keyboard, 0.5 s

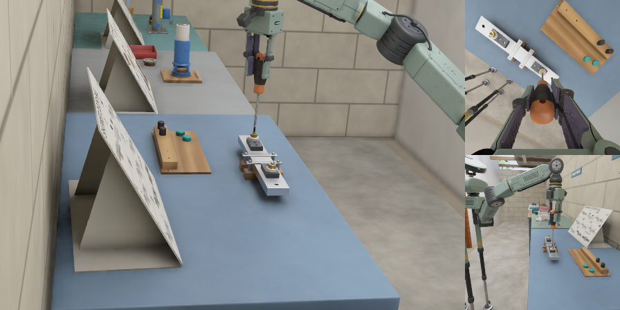R 94 448 1825, -1 100 0, -74 -1 67, 30. Base. Camera 681, 2 35 94, 100 -7 0

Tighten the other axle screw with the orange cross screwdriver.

> a1 w2 e61 x30
